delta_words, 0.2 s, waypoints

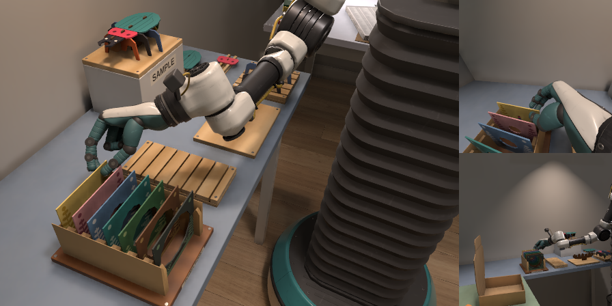R -197 441 464, -39 68 -62, -91 -16 39, 4, tips 15 39 123, 23 59 125, 6 58 125, -10 43 56, -22 42 51. Base. Camera 540, 3 65 76, 100 -4 0

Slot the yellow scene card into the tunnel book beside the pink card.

R right 2 up 11 near 1 tipaway 0 open 5t499494501i500500500m500500500r500499501l500500500 B500500500
